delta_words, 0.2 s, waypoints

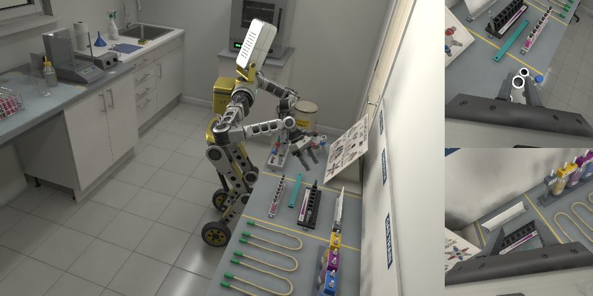R 437 836 1186, 54 71 -46, -65 0 -76, 64. L 395 956 1558, 1 73 -68, -100 1 -1, 25. Base. Camera 1886, 3 55 84, 100 -6 0

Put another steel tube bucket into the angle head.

R right 0 L right 12 up 47 away 9 tipaway 2 cw 5 tipright 3 close 7 B500500500
